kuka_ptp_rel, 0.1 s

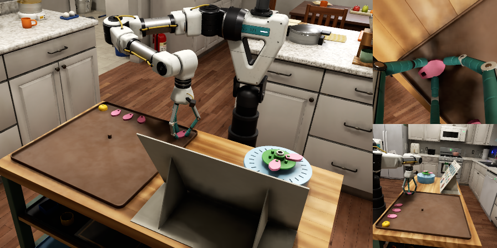R joints 86 55 -93 122 -98 85 -43, 384 -162 15, 0 0 -100, 35 -94 0, 34, tips 0 -22 199, 21 12 199, -21 12 199. Torso joints 344. Base. Camera 1444 299 728, -80 -33 -50, -41 91 5

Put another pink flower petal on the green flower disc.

PTP_REL {A1 0.27, A2 0.06, A3 0.18, A4 0.09, A5 0.34, A6 0.26, A7 -0.01}
GRIP(19.2)
